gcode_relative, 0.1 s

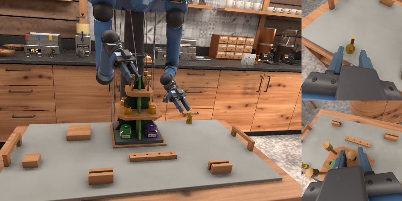R 572 -105 302, 68 39 -62, 50 -86 0, 30. L 396 223 81, 78 30 -54, 36 -93 0, 40. Base. Camera 1493 -255 541, -91 23 -34, 22 97 8

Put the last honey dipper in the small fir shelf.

T1 G91 G1 X0.0 Y0.0 Z0.0 A0.0 B0.0 C0.0 S33.6
T2 G91 G1 X8.0 Y3.2 Z-5.6
